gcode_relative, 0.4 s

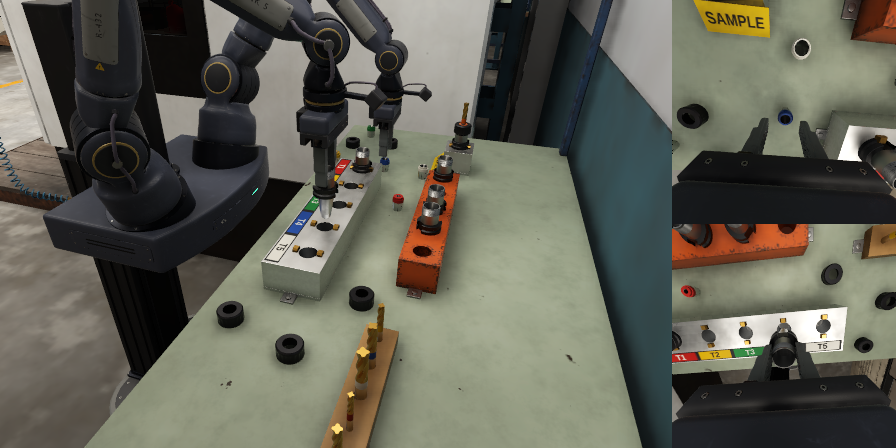R 404 -87 1019, 0 0 -100, 0 -100 0, 32. L 425 315 914, 0 0 -100, 1 -100 0, 44. Base. Camera 648 -771 1369, -26 81 -53, 95 32 1

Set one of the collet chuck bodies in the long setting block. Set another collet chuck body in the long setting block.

T1 G91 G1 X-2.4 Y-0.1 Z-9.1 A0.0 B0.0 C0.0 S1.1
T2 G91 G1 X0.3 Y0.2 Z-0.6
